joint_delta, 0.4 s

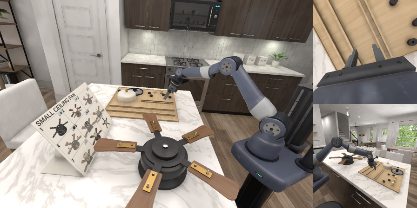R joints 71 57 49 18 53 -43, 336 -627 99, 35 -25 -90, -59 -80 -1, 46. Torso joints 560. Base. Camera 871 326 614, -38 -79 -47, -91 40 7

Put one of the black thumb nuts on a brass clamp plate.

R589639289524579450500
